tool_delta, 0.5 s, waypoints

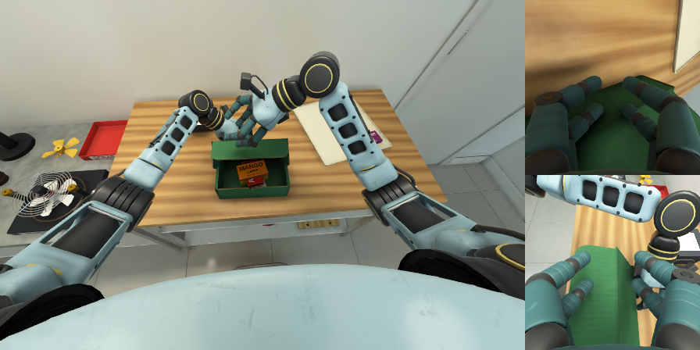R -67 349 326, -77 64 1, -5 -8 100, 47, tips 18 -31 131, 19 32 132, -19 31 131, -19 -31 131. L -57 543 433, 59 81 2, 81 -59 0, 22, tips 19 19 131, 19 -19 131, -19 -19 131, -19 19 131. Base. Head -5 60. Camera 616, 0 87 49, 100 0 0

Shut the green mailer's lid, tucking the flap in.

R485491511500500500502t500499499i500500500m500501500r500499500 L500500500500500500501t500499500i500500500m500500499r500499499 B500500500
